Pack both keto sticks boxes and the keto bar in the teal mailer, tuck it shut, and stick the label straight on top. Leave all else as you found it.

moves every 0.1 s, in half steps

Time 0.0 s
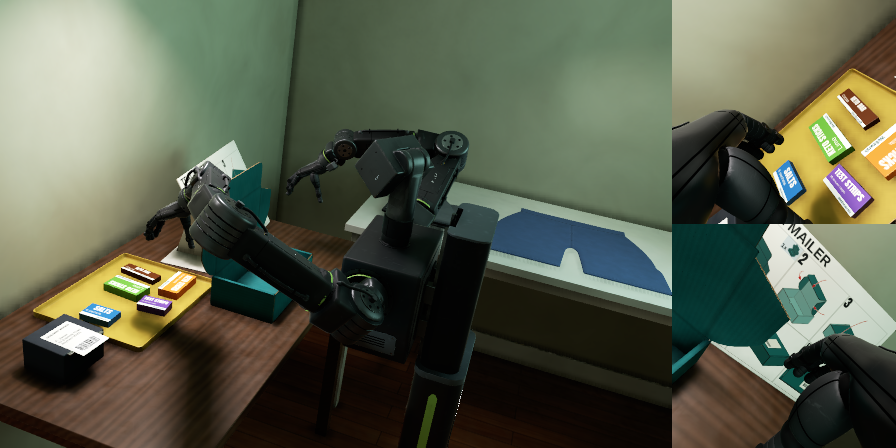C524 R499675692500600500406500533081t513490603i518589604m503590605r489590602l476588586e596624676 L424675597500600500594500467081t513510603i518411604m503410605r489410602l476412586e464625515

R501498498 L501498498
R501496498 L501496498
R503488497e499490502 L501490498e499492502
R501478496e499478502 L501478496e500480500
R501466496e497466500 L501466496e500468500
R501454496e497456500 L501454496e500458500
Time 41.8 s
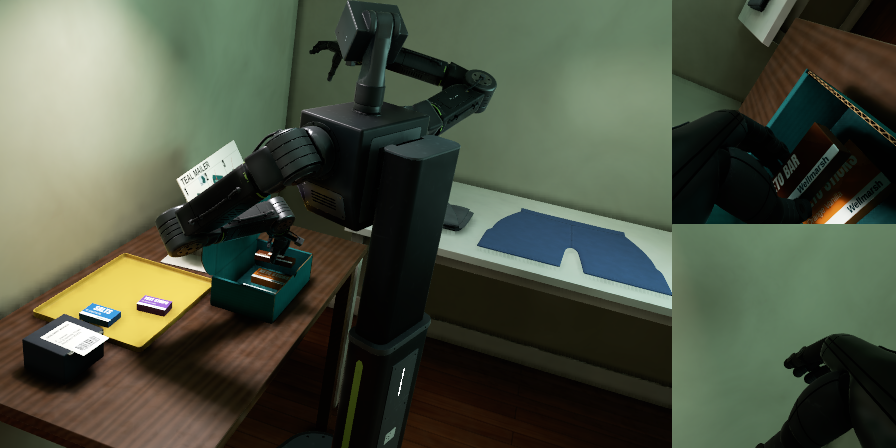C524 R501589741450577540441436549081t513490603i518589604m503590605r489590602l476588586e609585696 L485707651478597508466500406029t513483605i518441605m503441605r489442602l477445592e434657571

Lt500489498i499505499m500503499
hold
hold
Lr500502500
hold
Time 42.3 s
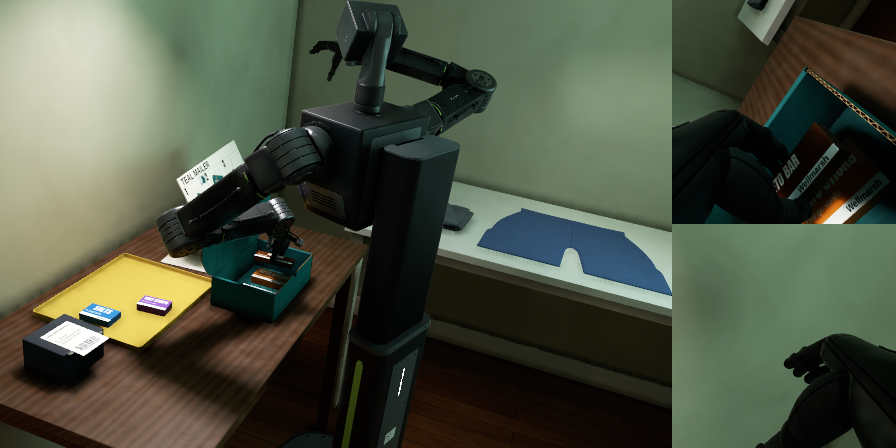C524 R501589741450577540441436549081t513490603i518589604m503590605r489590602l476588586e609585696 L485707651477597508467500406030t513483605i517441605m503441605r489442602l477445592e435657571

L498500496
hold
hold
hold
hold
L501528498500506500500
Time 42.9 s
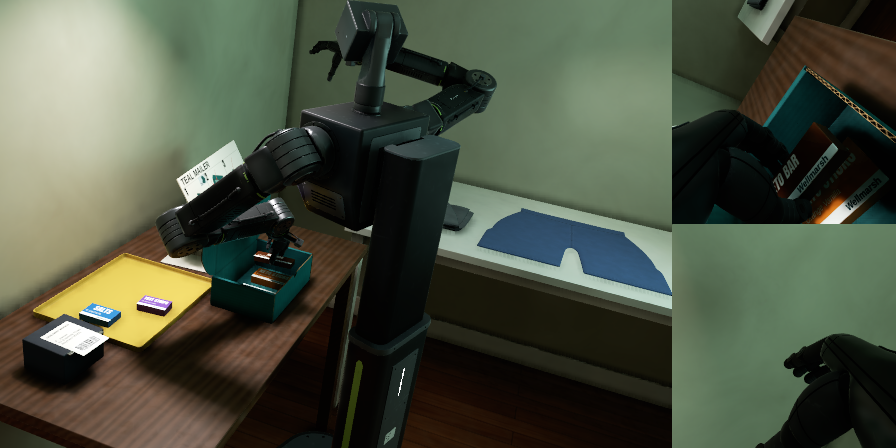C524 R501589741450577540441436549081t513490603i518589604m503590605r489590602l476588586e609585696 L484708651477597508467500406030t513483605i517441605m503441605r489442602l477445592e434657571

L501556498500512500500
L501566498500512500500
L501556498t500491498i500504499
L503536497500504500500t500497500i500501500m500501500r500501500
Lt500501500i500499500m500499500r500499500l500499500
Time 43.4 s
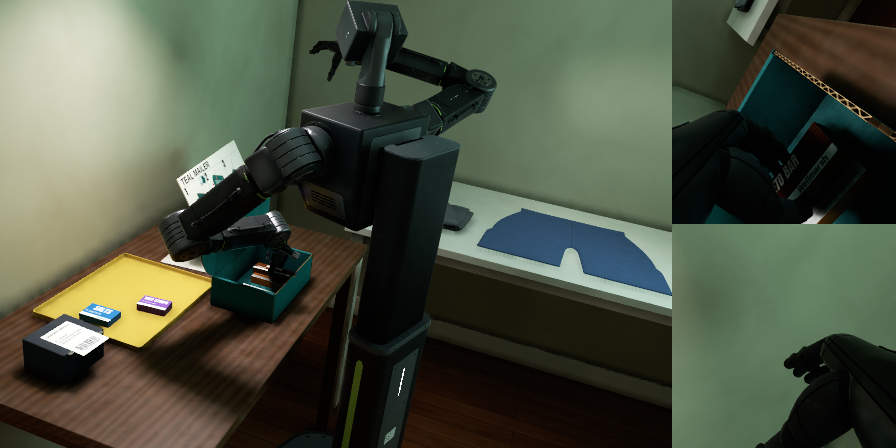C524 R501589741450577540441436549081t513490603i518589604m503590605r489590602l476588586e609585696 L485718651478597509461500408031t513484605i517441605m503441605r489442602l477445592e436659570

L500506497t500501500i500499500m500498500r500498500l500498500
Lt500501500i500498500m500498500r500497500l500497500
Lt500502500i500497500m500497500r500497500l500497500
Lt500505500i500495500m500494500r500493500l500493500
Li500494500m500493500r500492500l500487500
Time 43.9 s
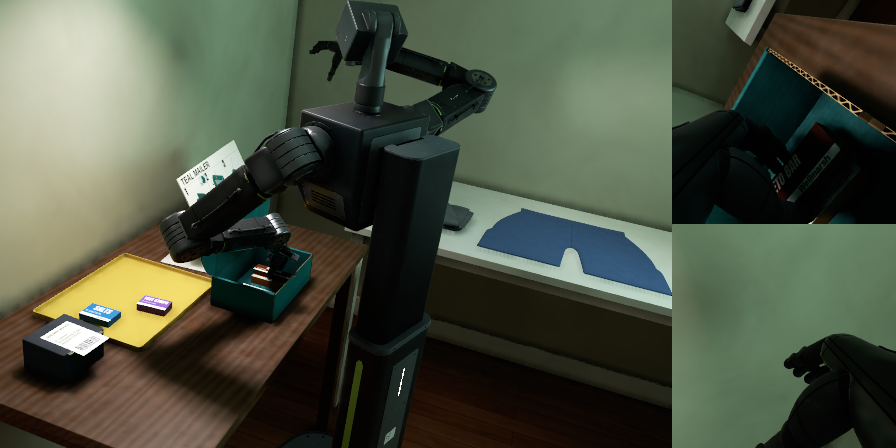C524 R501588741450577541441436549081t513490603i518589604m503590605r489590602l476588586e609585696 L485718651478597509461500408036t513486605i517437605m503438605r489438602l477442592e437659570

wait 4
Li501500500
hold
Lt500499500
hold
hold
L500468497t500495500i500505500m500506500r501506500l500504500
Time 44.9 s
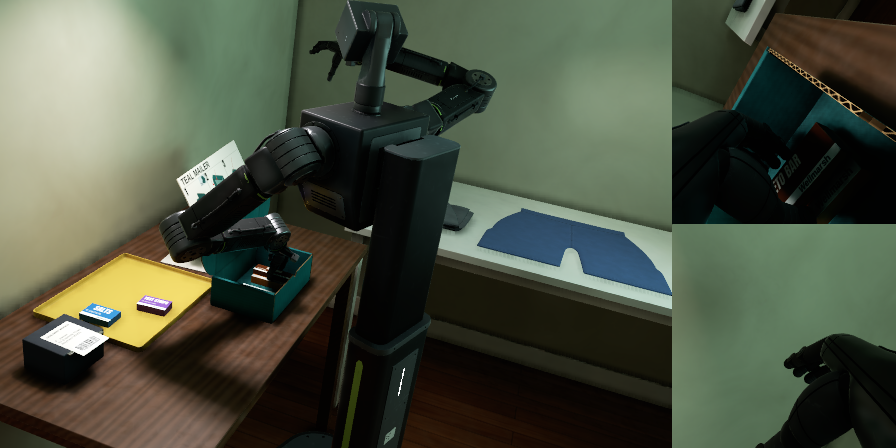C524 R501589741450577540441436549081t513490603i518589604m503590605r489590602l476588586e609585696 L485718651478597509461500408045t513489605i518432605m503432605r489431602l477430592e437659570

L500436497t500490500m500511500r501511500l500510500
L500406497t500494500i500505500m500505500r500505500l500510500e471468515
L501392498t500495500i500505500m500505500r500505500l500503500e467462519
L501384498t500497500i500505500l500502500e468458525
L501388498t500495499i500502500
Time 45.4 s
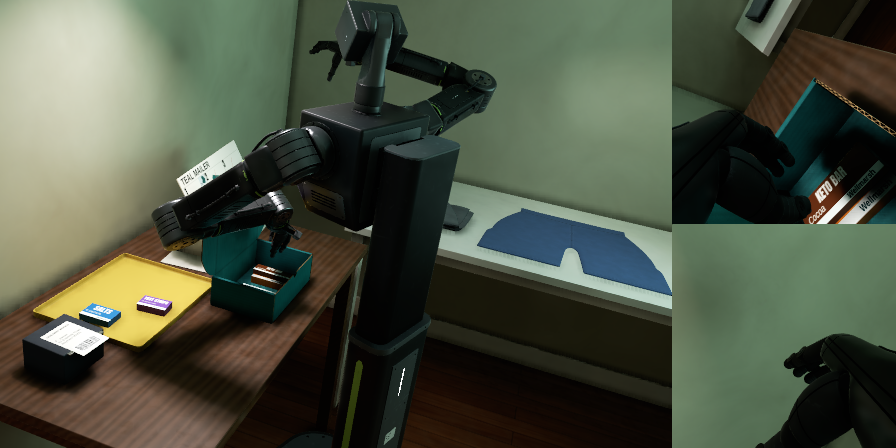C524 R501589741450577540441436549081t513490603i518589604m503590605r489590602l476588586e609585696 L484700651478597510461500408027t513480605i518441605m503441606r490441603l477439592e432654572

L501418496t500498500i500502500l500501500
L501452496l500501500
hold
hold
hold
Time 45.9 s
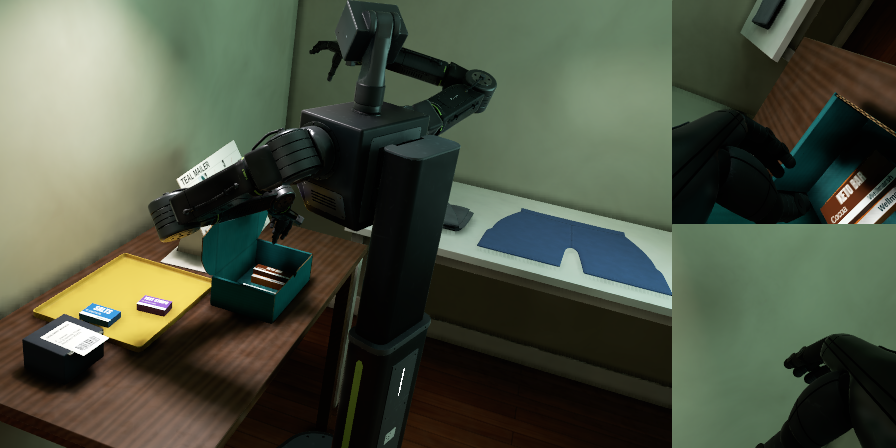C524 R501588741450577540441436549081t513490603i518589604m503590605r489590602l476588586e609585696 L485692651478597509461500408024t513479605i518442605m503442606r490441603l477440592e429650574

hold
hold
B495497503
B486493509
B476488516
B467483522
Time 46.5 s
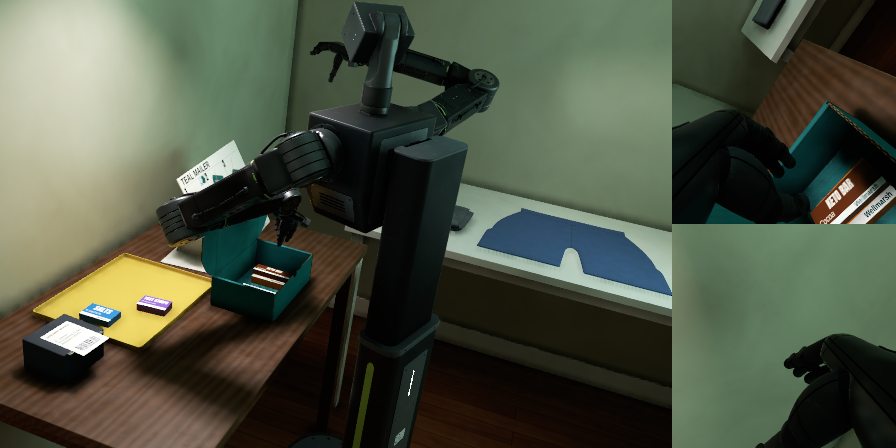C524 R502589738449577539439436547081t513490603i518589604m503590605r489590602l476588586e612584696 L490692647478597508464500407024t513479605i518442605m503442606r490441603l477440592e436650571

B459478527
B453474532
B447470536
B443468538
B442468539
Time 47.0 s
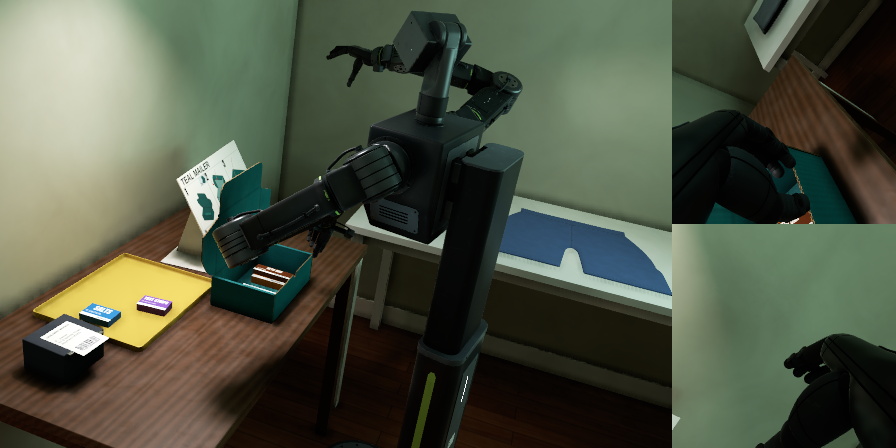C524 R516588728444577532434436538081t513490603i518589604m503590605r489590602l476588586e628584700 L515692636477597506476500403024t513479605i518442605m503442606r490441603l477440592e469650554

B442468539
B442468539
B445470537
B450472534
B457476529
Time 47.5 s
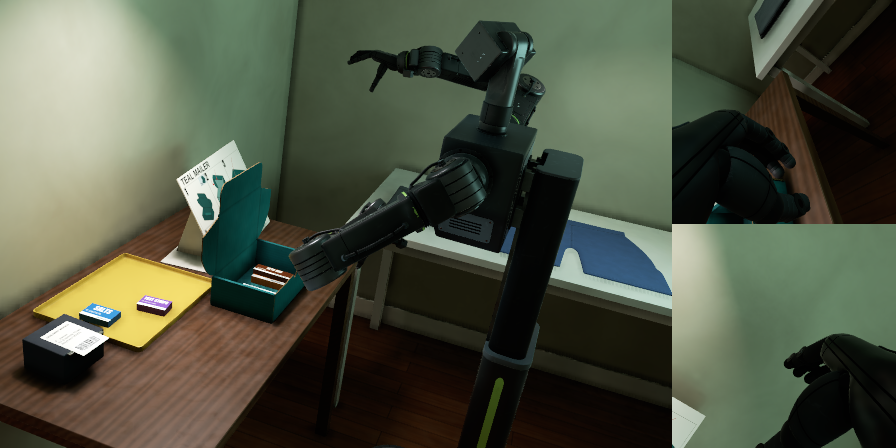C524 R531588719440577524429436529081t513490603i518589604m503590605r489590602l476588586e646585708 L542692628476597502490500401024t513479605i518442605m503442606r490441603l477440592e508650540

B464480524
B472485518
B481490512
B491496506
hold
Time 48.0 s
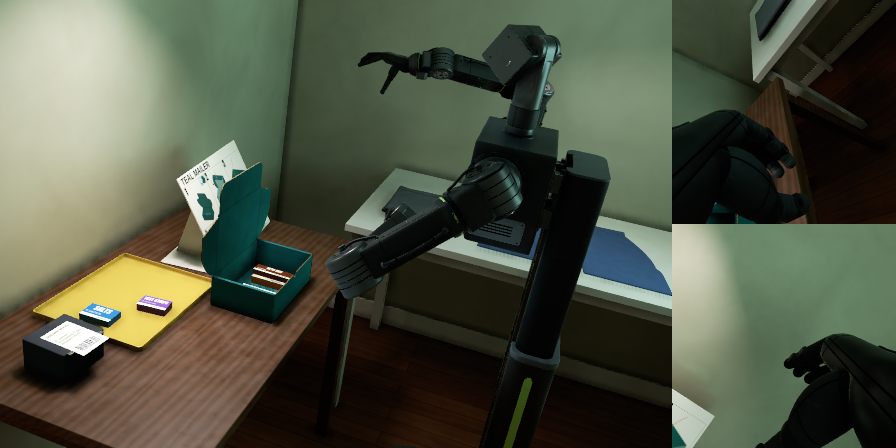C524 R537588716439577521428436525081t513490603i518589604m503590605r489590602l476588586e653585712 L553691626476597501495500400024t513479605i518442605m503442606r490441603l477440592e526650535

hold
hold
hold
hold
hold
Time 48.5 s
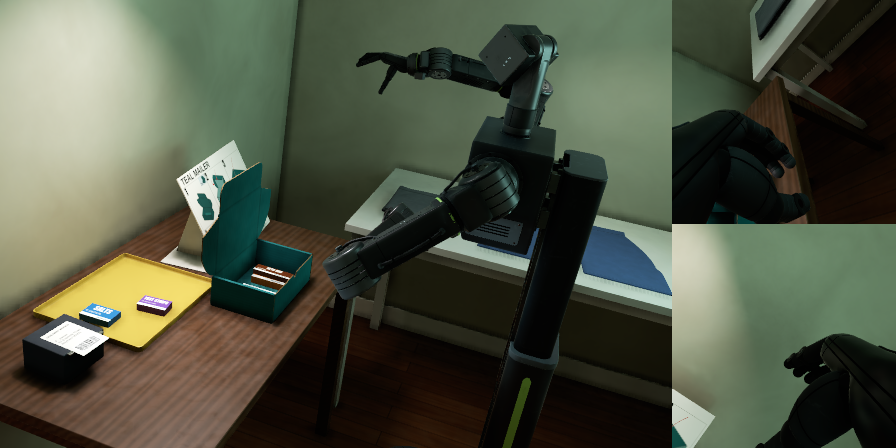C524 R537588716439577521428436525081t513490603i518589604m503590605r489590602l476588586e653584711 L552692626476597501495500400024t513479605i518442605m503442606r490441603l477440592e526650536

hold
hold
hold
hold
hold
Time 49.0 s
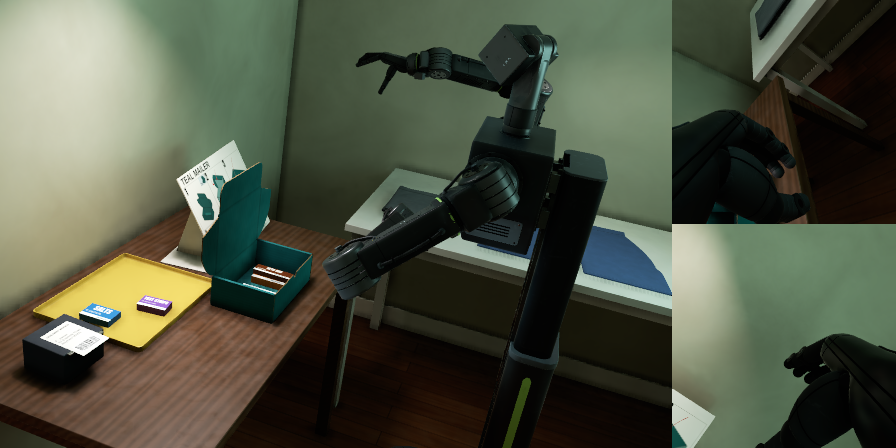C524 R536589716439577521428436525081t513490603i518589604m503590605r489590602l476588586e653585711 L552692626476597501495500400024t513479605i518442605m503442606r490441603l477440592e526650536

R486520474502500504500 L460482503507488492500
R467542453501498508500 L420468507513476485500
R449558434501498511500 L386456509518466479500
R441562427502498513500 L374454504521462479500
R441562425502500513500 L374454498523460477500
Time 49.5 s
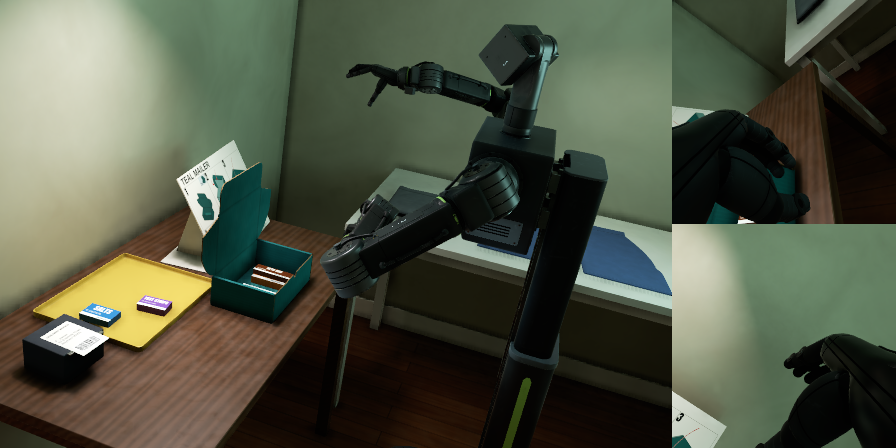C524 R528597707435573521431432524081t513490603i518589604m503590605r489590602l476588586e644597717 L535686628486599507513508401024t513479605i518442605m503442606r490441603l477440592e524646530

R441562425502500513500 L378456491523460477500e493470454
R441558422504502511500 L384458484524460479500e497472455
R439558420502500510500 L387460478524460479500
R437558421503500508500 L390464468524460479500
R435558422503500508500 L394470460524460479500
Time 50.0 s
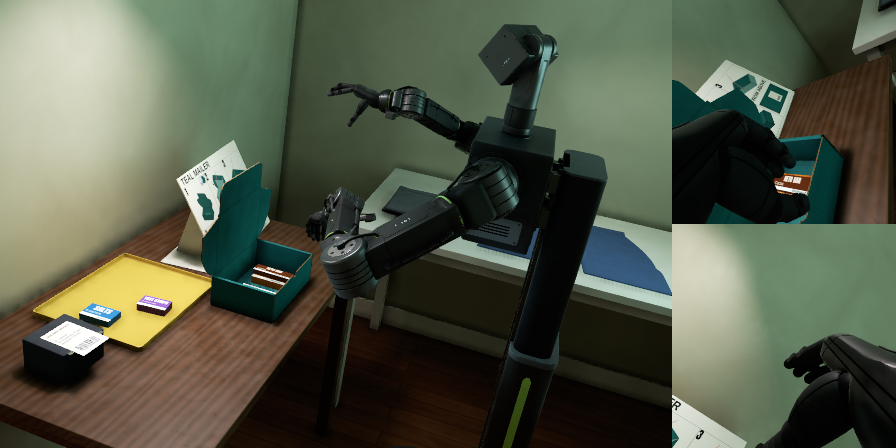C524 R517608694431569522435427523081t513490603i518589604m503590605r489590602l476588586e621624718 L515679626497598518538518409024t513479605i518442605m503442606r490441603l477440592e524641521

R435558422503502508500 L398474453524460479500
R434558424503502508500 L402476448524460479500
R434558424505500510500 L403478444525460477500
R434558424505500510500e422570440 L405478441525460477500
R433558425505500510500e428564437 L405480438524460479500
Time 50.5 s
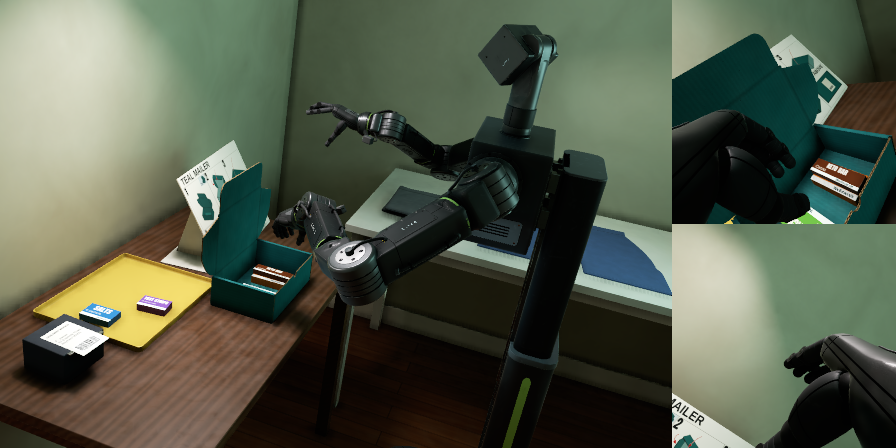C524 R502621679427563525440423522081t513490603i518589604m503590605r489590602l476588586e603642708 L494674616506593536566523429024t513479605i518442605m503442606r490441603l477440592e527638511

R431558427503502508500e433560434 L407482437524460479500
R432560429503502508500e439556430 L406484434524460479500
R432560429503500508500e444550427 L408484432526460480500
R432560429504500511500e447546427 L407486430526460480500
R432558429504500511500 L407488430526462480500
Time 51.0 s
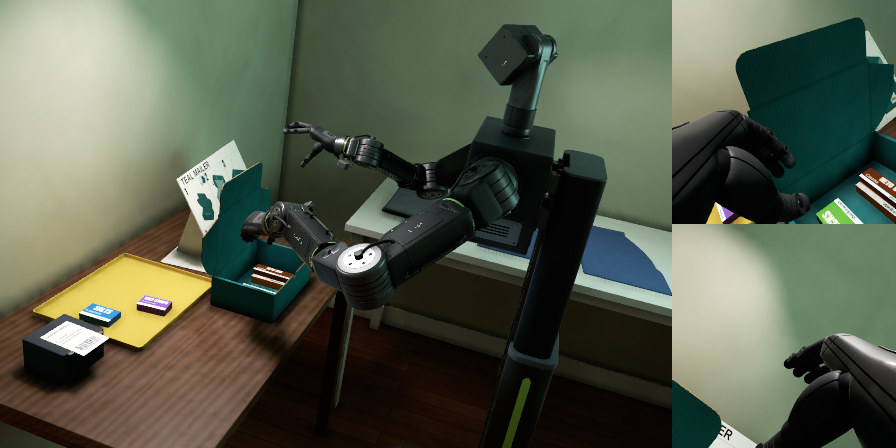C524 R488633665423558527445419521081t513490603i518589604m503590605r489590602l476588586e591653694 L475670603507585553585522453024t513479605i518442605m503442606r490441603l477440592e529636505

R433558431504500511500 L408492435527462478500
R434560429504500511500 L408498441527462478500
R434562429505500512500 L410506451528462480500
R436562431505498512500e460520425 L411514462528462480500e492510522
R436560436506498511500e458510429 L413524475528462480500
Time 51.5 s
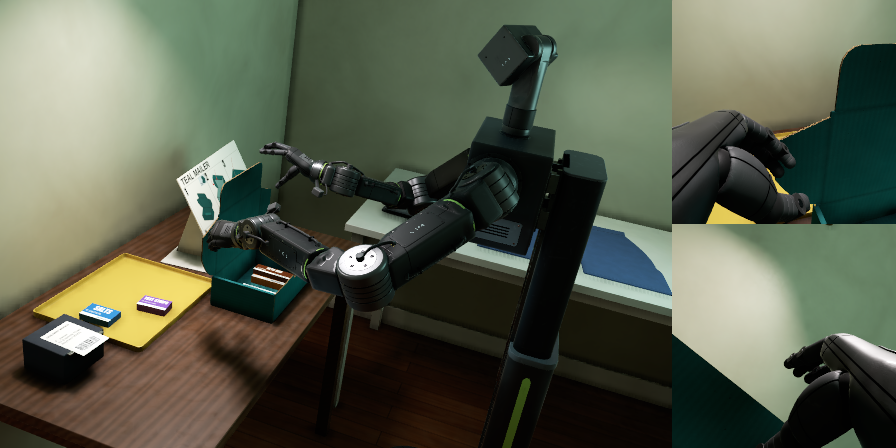C524 R475643653420552529451415518081t513490603i518589604m503590605r489590602l476588586e582660679 L458670594505573568596515477024t513479605i518442605m503442606r490441603l477440592e530636504

R433556446505498510500e454502434 L413532487528462480500
R424550465503498508500e451492441 L414542501528462480500
R421540487 L417548513527466481500
R439524500 L441538515520474486500
R466512505
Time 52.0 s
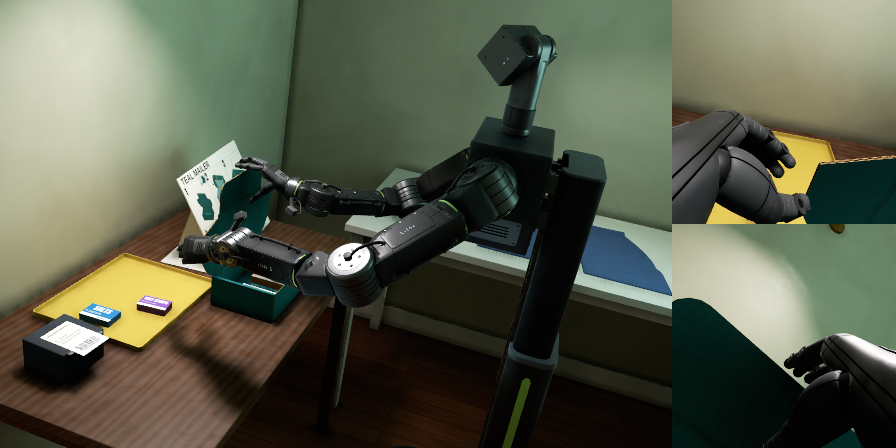C524 R459653646417547530456412515081t513490603i518589604m503590605r489590602l476588586e573658668 L440678594496558581600503503024t513479605i518442605m503442606r490441603l477440592e526641515

hold
hold
hold
hold
hold
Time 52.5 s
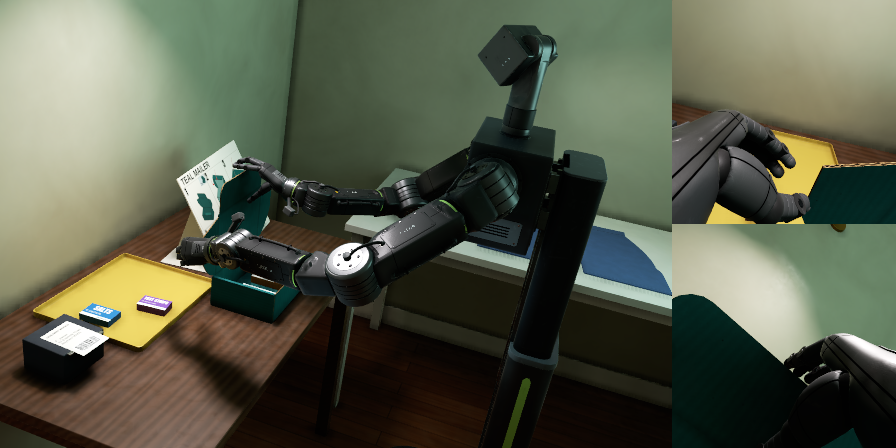C524 R459653646417547529456412516081t513490603i518589604m503590605r489590602l476588586e572658667 L440679594495557582600502505024t513479605i518442605m503442606r490441603l477440592e526642517

hold
R502498504
R502498507 L506496505
hold
R503498505
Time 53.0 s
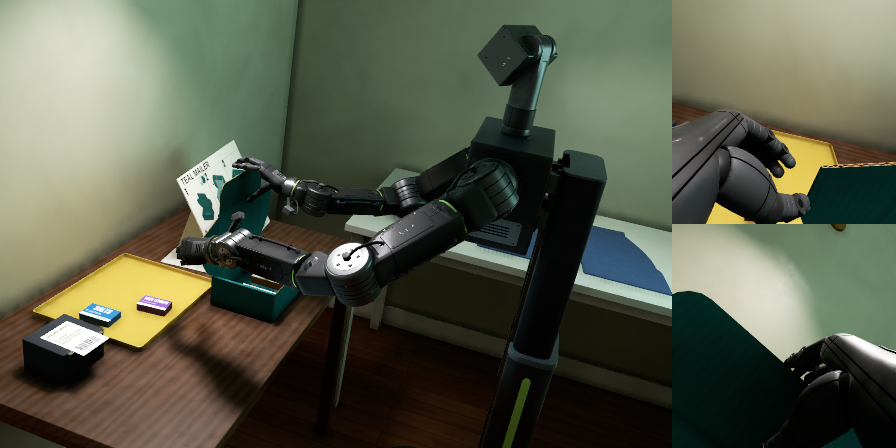C524 R458653646417547529456412516081t513490603i518589604m503590605r489590602l476588586e572658667 L440679595495558582600502505024t513479605i518442605m503442606r490441603l477440592e526642517

hold
hold
R506500500
R518508495
R530516489
R543522484502500501500
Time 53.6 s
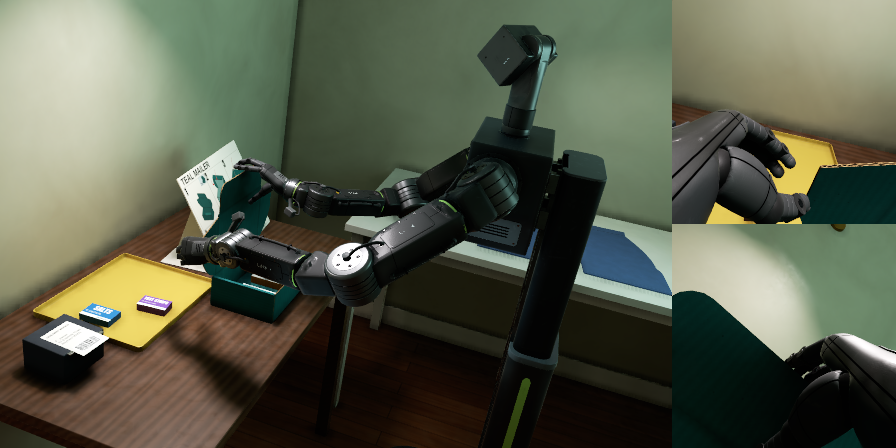C524 R460654646417547529455412516081t513490603i518589604m503590605r489590602l476588586e573659667 L440679595495558582600502505024t513479605i518442605m503442606r490441603l477440592e526642517

R553524482
R560522480
R564524479
R564532479i500496502e540524506
R560542480i500493503e540524506
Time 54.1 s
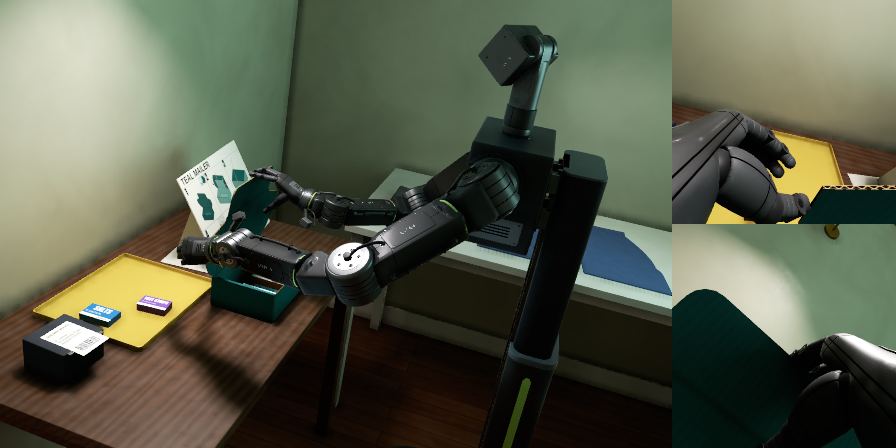C524 R471658642416546530457411515081t513490603i518596601m503590605r489592602l476588586e581664668 L440679595495558582600502505024t513479605i518442605m503442606r490441603l477440592e526642518

R554554484i500491504e537522503
R546566487i500488505r500497501
R535578491i500484506r500494502
R524584494498500496500i500481507m500497501r500492503
R515582498i500482506r500494502
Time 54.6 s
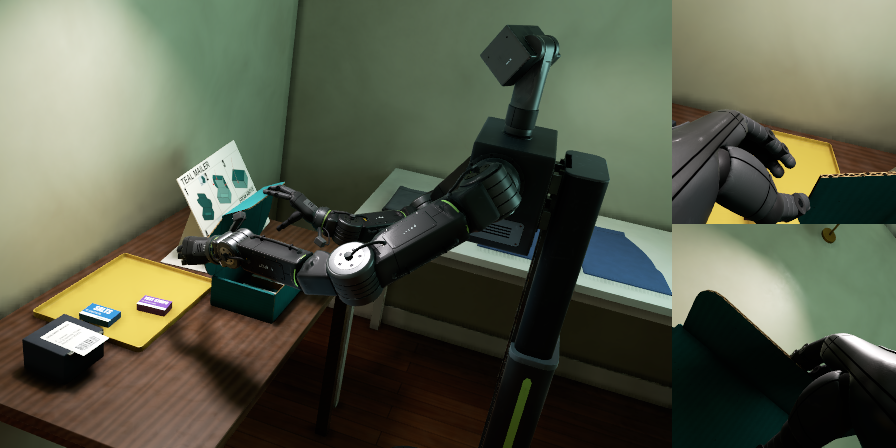C524 R480669638416545530457411515081t513489603i517591603m503591605r489590602l476588586e588668668 L440679595495558582600502505024t513479605i518442605m503442606r490441603l477440592e526642518

R508576499m500498500
R500574503r501500500
R489568506m500501500r500502499
R486552507i500494502m500501500
hold
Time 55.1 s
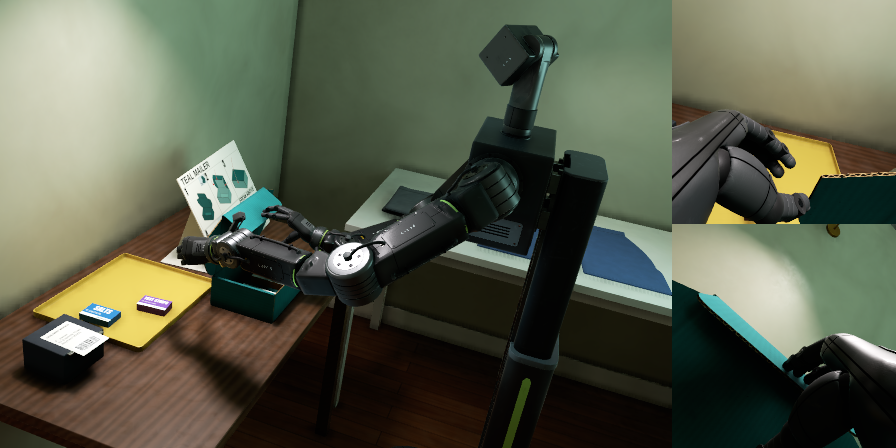C524 R480682639416546530457411515081t513489603i518586605m503590605r490589602l476588586e588670665 L440679595495558582600502505024t513479605i518442605m503442606r490441603l477440592e526642518

Ri500495501r500501500
hold
Ri500496501
Ri500497501
R503496503
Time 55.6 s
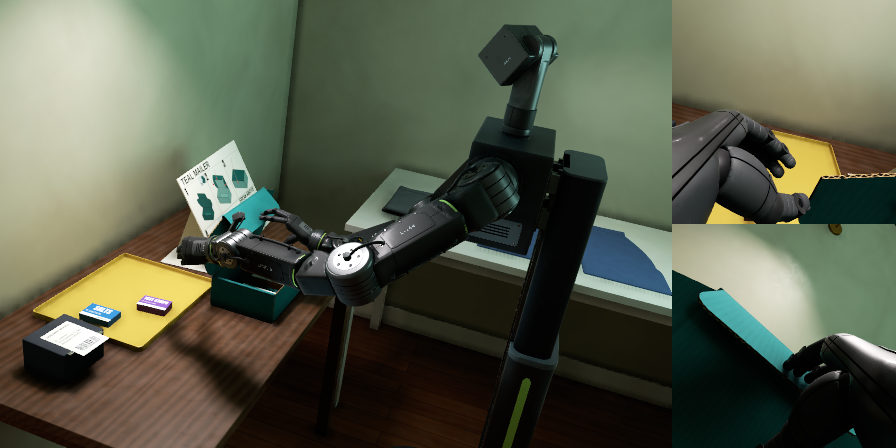C524 R479684639416546529457411515081t513489603i518587605m503590605r490590602l476588586e588670664 L440679595495558582600502505024t513479605i518442605m503442606r490441603l477440592e526642518

R513474498i500497501
R525446493
R542426489i500498500e521502524
R553414488498500499500t500503501m500497500r500497500l500498501e526502528
R559404509485502492500t500508501i500501500m500491500r500492500l500494503e531500538
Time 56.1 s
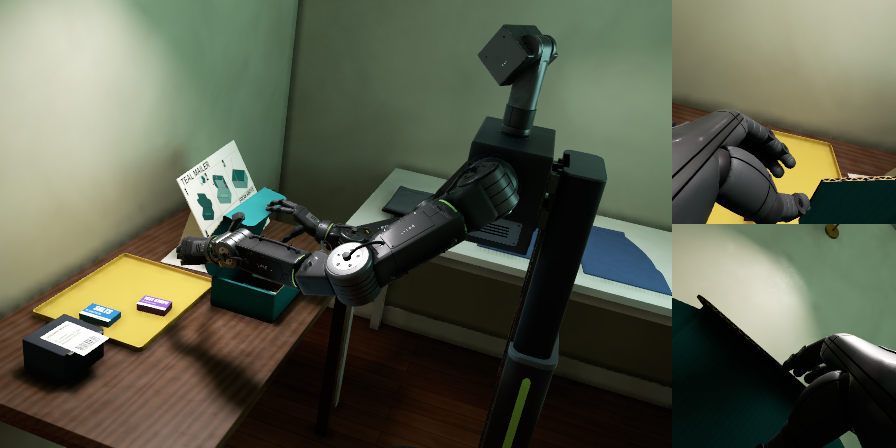C524 R483676638416547529456411515081t513489603i518586605m503590605r490590602l476588586e591670668 L440679595495558582600502505024t513479605i518442605m503442606r490441603l477440592e526642518

R556396536472502486500t500511501m500488500r500488500l500492504e531496546
R548400563460502481500t500512500m500488500r500488500e529488555
R536414580455500479500t500511500m500488500r500488500l500494503e521478561
R523434592453496478500t500512500m500488500r500488500l500491502
R512452598453494478500t500513500m500488500r500488500l500487502
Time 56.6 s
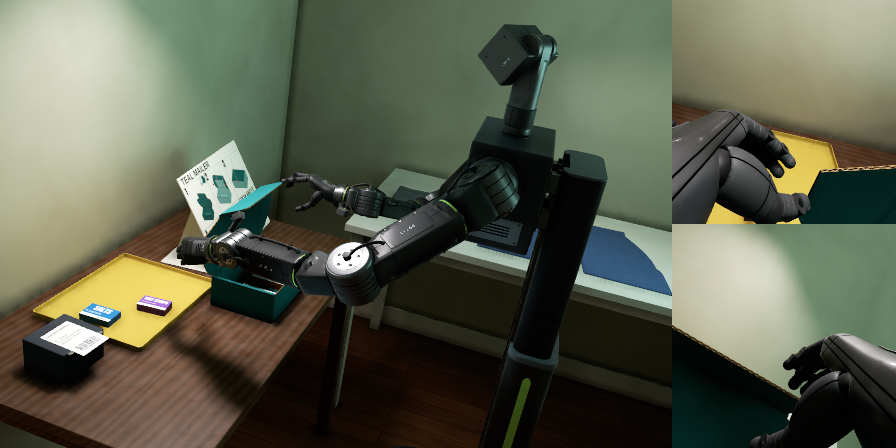C524 R492659646423561519447422534062t513506605i518587605m503572605r490572602l477578591e597668678 L440679595495558582600502505024t513479605i518442605m503442606r490441603l477440592e526642518

R504468605453492478500t500513500m500488500r500488500l500487500
R500480609452492479500t500503500i500497501m500500499r500505500l500502500
R498490615452490482500t501515496i500487502m500497499r500506500l500504500e528446583
R499498619451490483500t500501500i500495500m500496500r500495500l500496500
R501508626449488485500t500501500i500494499m500496500r500495500l500489500
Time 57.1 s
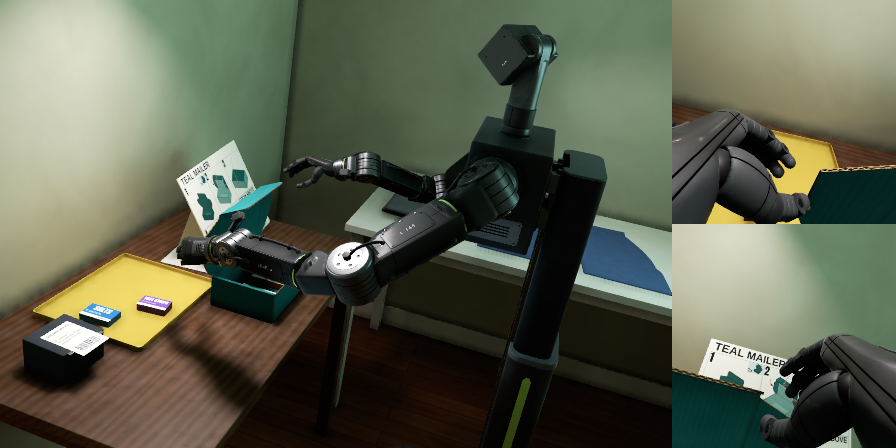C524 R492655669433574490434448553033t513524603i518578607m503561605r490566603l477569592e602659694 L440679595495558582600502505024t513479605i518442605m503442606r490441603l477440592e526642518

R500518628450486488500i500493499m500497501r500495500
R492532621448488489500t500500501i500490500r500496500
R482546612448490489500i500489500
R465562594447494491500i500489500
R448576577448498492500i500489500
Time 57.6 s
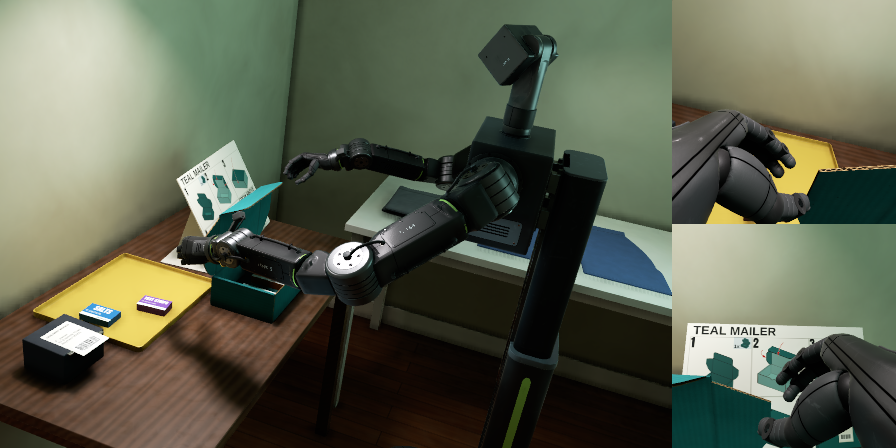C524 R490661688441571461426471560029t513521605i518567606m503558606r490558603l477560592e607648705 L440679595495558582600502505024t513479605i518442605m503442606r490441603l477440592e526642517

R433592558448502492500t501515496i500494499m500496499
R425596540453504493500t500500499i500496500m500500499
R442574527466504497500m500501500
R465542512481504497500t499492501
hold
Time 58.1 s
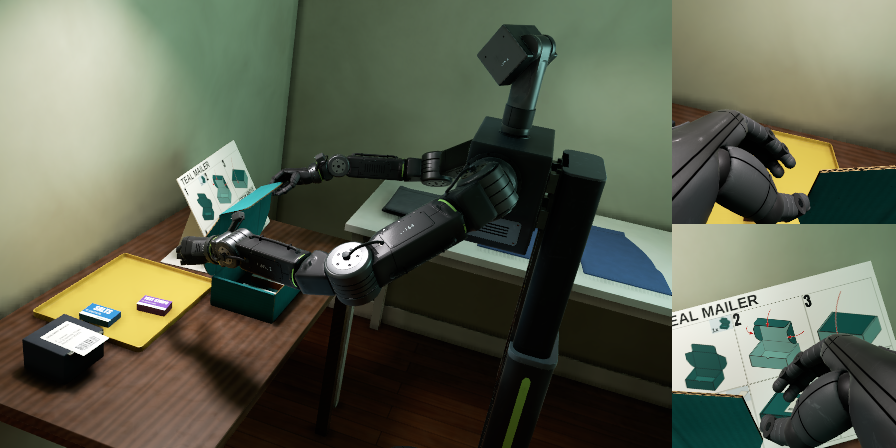C524 R478677698444558440425496566023t513522604i518558606m503558605r490558603l477560592e595646702 L439679595495558581600502505024t513479605i518442605m503442606r490441603l477440592e526642517

hold
hold
hold
R494502476498500499500e488500495 L511496518
R487502457e482504487 L521494534501500498500
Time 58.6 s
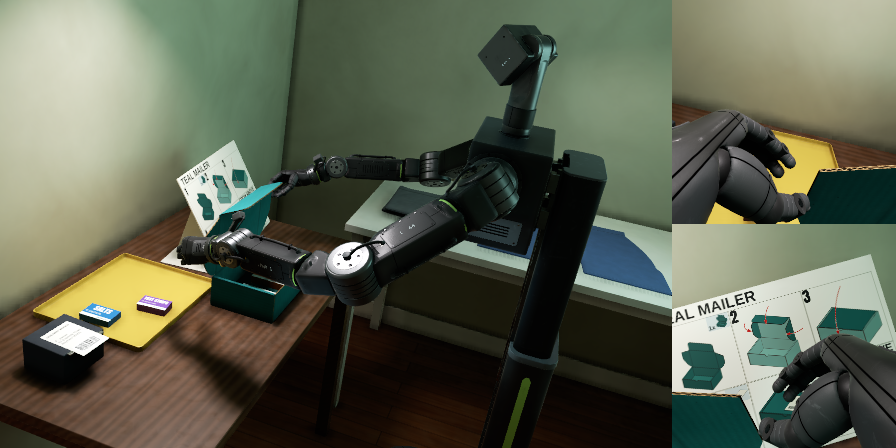C524 R477678698444557440425497566024t513521604i518558606m503558605r490558603l477560592e593646701 L440679595495558582600502505024t513479605i518442605m503442606r490441603l477440592e526642518

R485502439498500499500 L529494546
R486500437 L529494549
R491498452 L522498538
R495498472
L508498509
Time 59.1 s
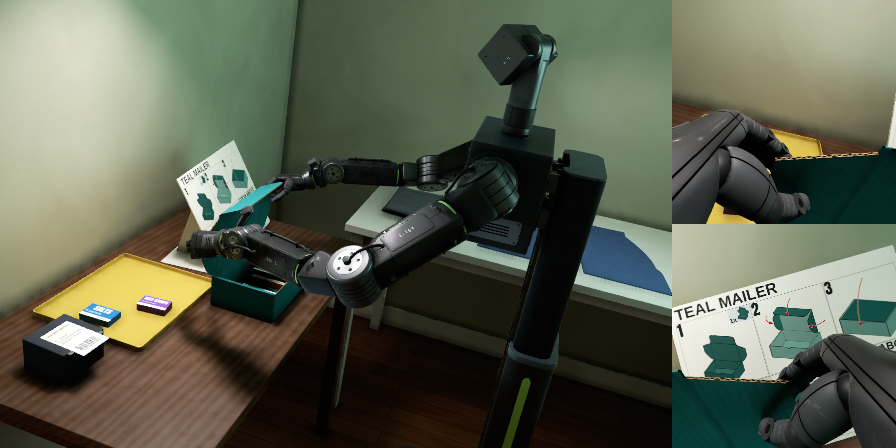C524 R474678688445557440425498567024t513521604i518558606m503558605r490558603l477560592e591648698 L444678603495557582600502505024t513479605i518442605m503442606r490441603l477440592e527645520

Rt500502501i500496500m500497500r500496500l500497500 Lt500496500i500503500m500504500r500504500l500502500
Rt500504501i500494500m500495500r500494500l500495500 Lt500494500i500505500m500506500r500506500l500504500
Rt500505500i500494500m500495500r500494500l500495500 Lt500494500i500505500m500506500r500506500l500505500
Rt500506500i500493500m500495500r500494499l500494500 Lt500494500i500506500m500506500r500506500l500506500
Rt500506500i500494500m500495500r500494499l500494500 Lt500494500i500506500m500506500r500506500l500506500
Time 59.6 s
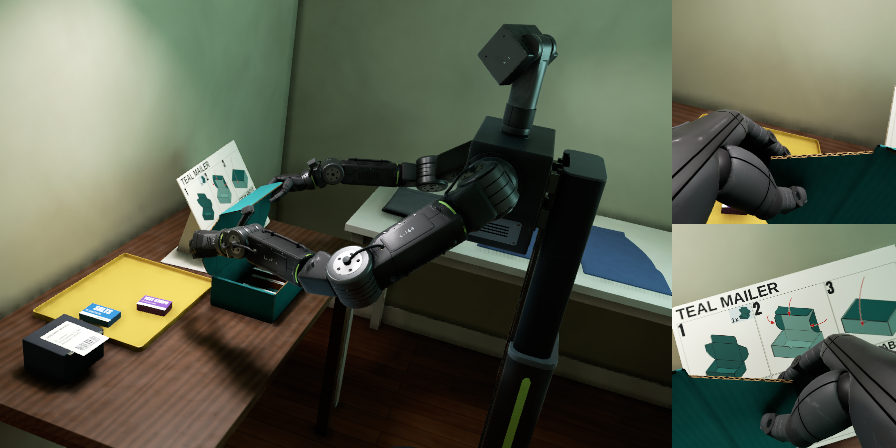C524 R474679688445557440425498567013t513526605i518551606m503552605r490551603l477554592e591649698 L444678604495557582600502505011t513472605i518448606m503449606r490448603l477446592e527645521

Rt500505500i500493500m500495500r500494500l500494500 Lt500494500i500506500m500506500r500506499l500506500
Rt500505500i500493500m500494500r500495500l500494500 Lt500497500i500506500m500506500r500501499l500506500
Rt500501499m500494499r500501500l500494500 Lt500499499i500506500m500506500l500506499
Rm500494499 Lt500492498i499502499m501502499r500502499l500507499
Rt501509497i500496498m500499499r500497499l500494499 Lt501485495i499504497m501503497
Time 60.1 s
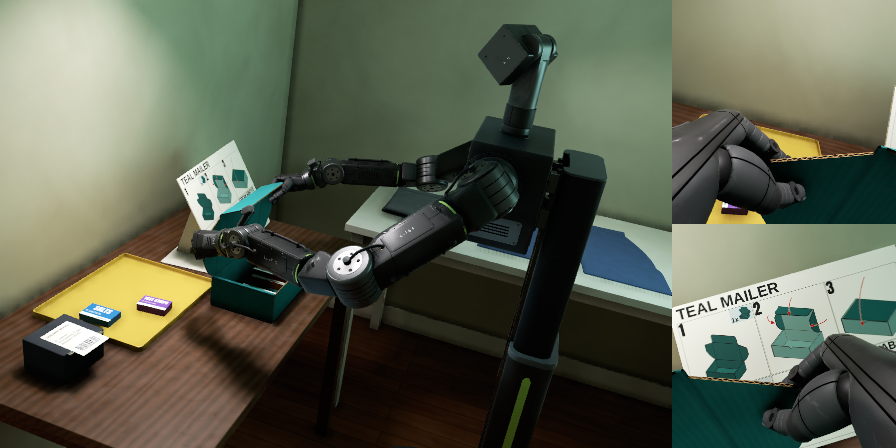C524 R474679688445557440425498566002t512528605i518542605m503544605r489549603l476545592e591649698 L444678604495557582600502505002t513470605i518456606m503455607r489451602l477456592e527645521

Rt502517495i499494498m500499499r500497499 Lt502479492i499507496m501504497
Rt502522492i499492497m500498498 Lt502479492i500507496m500505497r500503499
Rr501498499 Lm500507496
Ri499491496m500496498 Li499508496r501504498
Rt502519493
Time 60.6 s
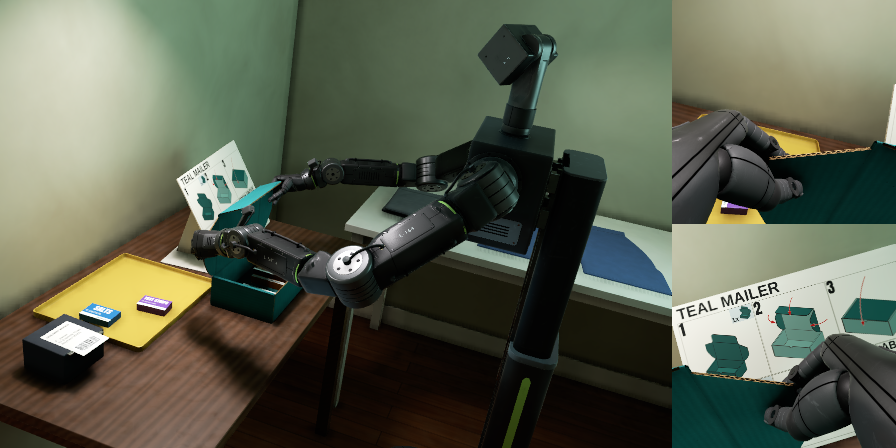C524 R474679688445557440425498566000t512531604i518541605m503544605r490547602l476540591e591649698 L444678604495557582600502505000t513467605i518456605m503454606r489450602l477458591e527645521

Lm501507497
hold
hold
R515500489498514499500 L520500499500486500500
R526500480498530499500 L533500499500470500500
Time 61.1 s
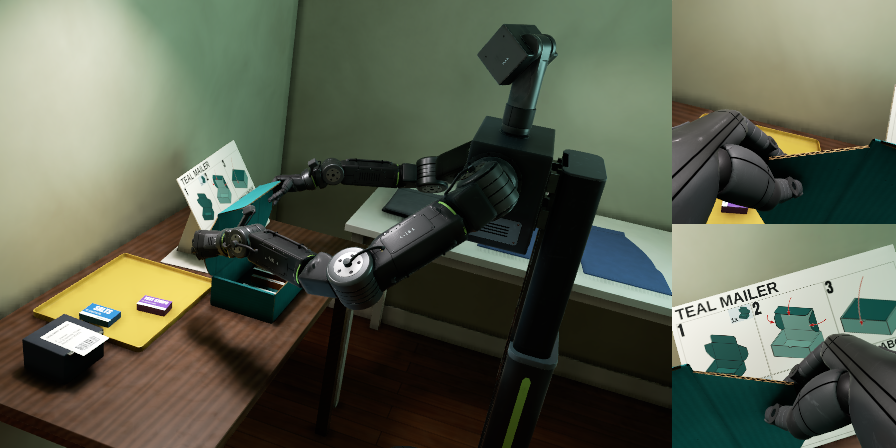C524 R474679687444557440426498567000t512532604i517542605m503544605r490547602l476540591e591649698 L445678604494557582600502506000t513466605i517456605m504454606r490451602l477458591e527646521

R534500474500544500500 L544500499500456500500
R535500469500550500500 L545498500500450500500e567588532
R532500467499554502500t503516493i500488495e523582413 L546500505503446500500t503483493m500508496r500502499e567582548
R530500463499554502500 L545500510503446500500
R525500456500554503500 L545500518504446501500
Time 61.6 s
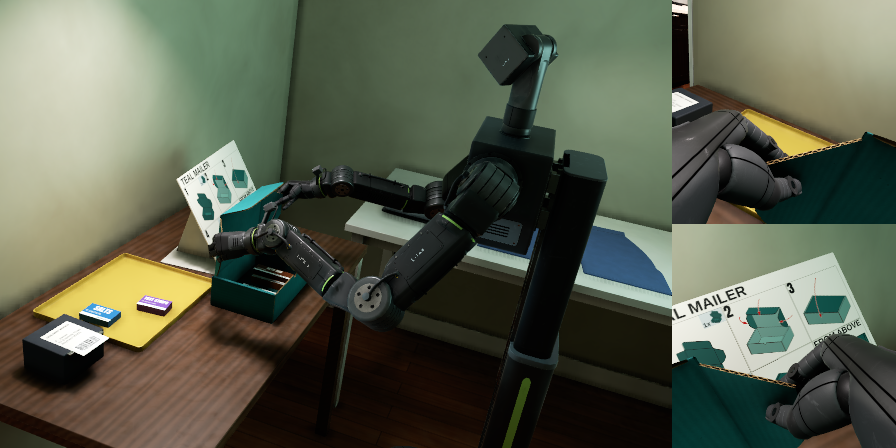C524 R480679682428558462453499588000t512533604i519543606m503545605r490547602l476540591e598664685 L453678604468558575592501538000t513465604i516455605m503454606r490452601l477458591e540662525

R522500450499554504500 L548500524503446503500
R519502445500554506500 L549502529503448503500
R519504442500552506500e485536396 L550504533503448505500
R518510436503552508500e483524410 L553510536501448508500e546532588
R521514433508548509500e486518416 L558516537501450511500e536522574
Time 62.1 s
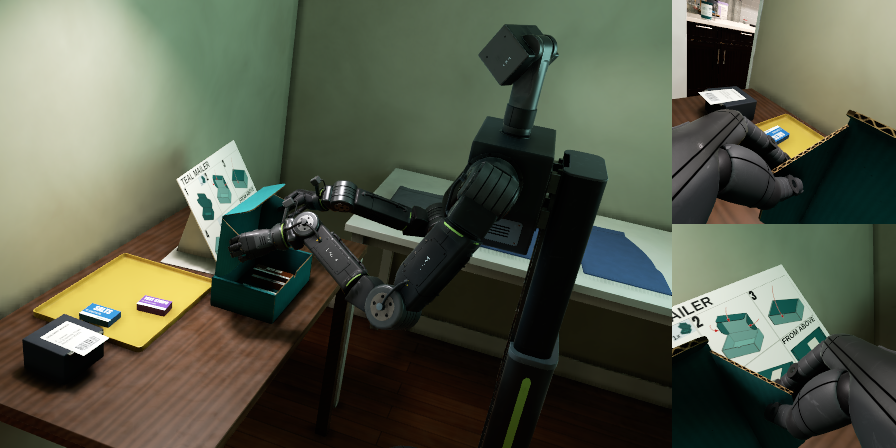C524 R484680673417556490486497599000t514533604i520544606m503543604r490545601l476540591e597673665 L461679609442556560574503568000t514465604i516454605m503455605r490453601l477458591e551672541

R527524441511540515500e501518429 L559524527500460518500t500484493i500511495m501506497r500499501e536518547
R537532452514528518500 L556532512502472523500i501510496
R542540465517516520500 L555542498500484527500
R544546474521508521500t499516494m501499500 L552546489499492528500t499485494i500510497r500501500
R544552483523500523500 L547552486498500530500
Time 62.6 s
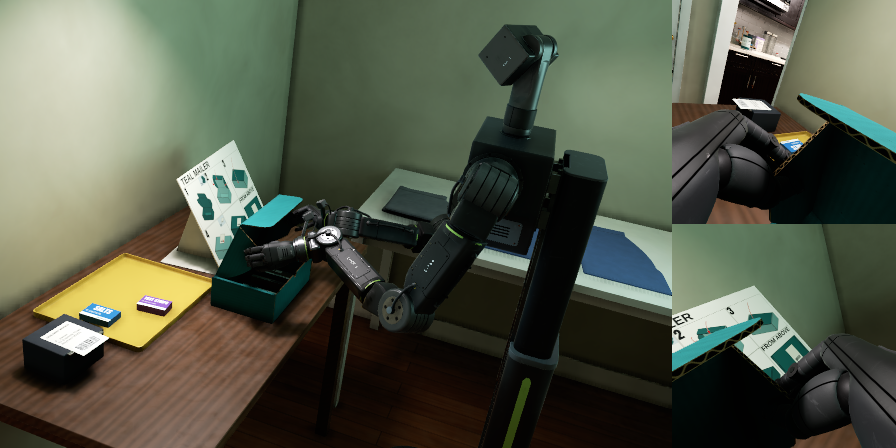C524 R491686667411545510504486599000t515532604i520545606m504542604r490545601l476540591e601677655 L471686609425544549560514579000t515465604i518452606m503456605r490452602l477458591e559676546

R542554489523496523500 L540552482496504531500
R531542492517494517500 L527542487497506524500t497485494i499514495r500501500
hold
Rt497516494 L510512498
Lt497484493i499511496m500504498r500501500
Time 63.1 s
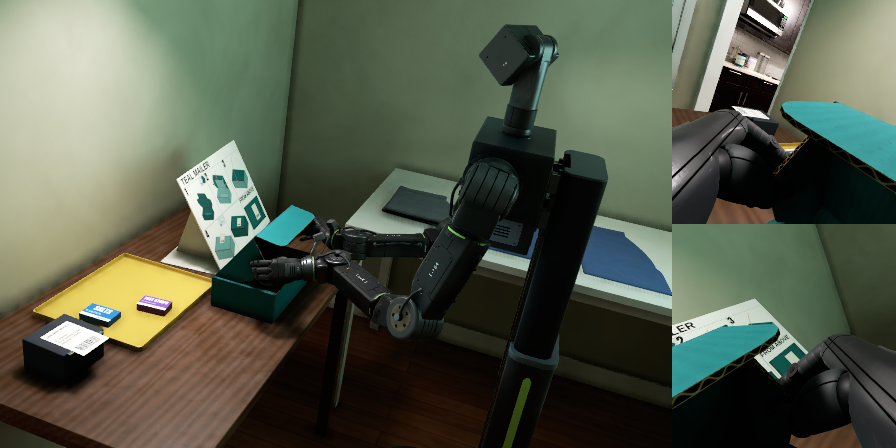C524 R495692666407535511504478597000t515532605i520545606m504542604r490545601l476540591e607678656 L474691607421535550559523578000t515465605i518453606m503457604r490453602l477458591e564677541

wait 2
Rt498512495i497489496m500501500
Rt499504499i499496499m500501500
Rt500499500i501500500r500501500l500501500
Rt500499500i501501500m500501500r500502500l500502500
Rt500498500i500502500m500502500r500503500l500503500 Lt496485493i499512495r500501500
Rt500498500i500503500m500503500r500503500l500503500
